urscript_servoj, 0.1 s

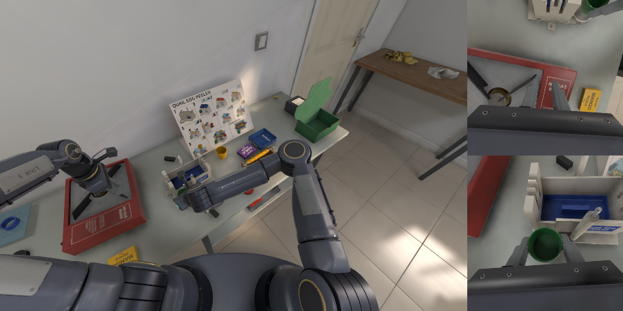R joints -4 86 56 106 50 -61 80, 405 207 872, 45 46 -76, 70 -72 -2, 55. L joints 85 24 64 105 144 -58 -62, 374 424 975, 10 -13 -99, -81 -59 0, 23. Torso joints 541. Base. Camera 50 3 1551, 64 0 -77, 0 -100 0
servoj([-0.0783, 1.5030, 0.9770, 1.8502, 0.8730, -1.0652, 1.4020]) # right
rq_move(127) # right
servoj([1.4815, 0.4130, 1.1163, 1.8295, 2.5174, -1.0165, -1.0841]) # left
rq_move(201) # left
set_torso([0.541])
set_base([0.000, 0.000, 0.0000])

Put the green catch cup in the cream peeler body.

servoj([-0.0801, 1.5224, 0.9706, 1.8272, 0.8578, -1.0547, 1.3985]) # right
rq_move(136) # right
servoj([1.4850, 0.4078, 1.1213, 1.8277, 2.5234, -1.0212, -1.0873]) # left
set_torso([0.539])
set_base([0.000, 0.000, 0.0004])
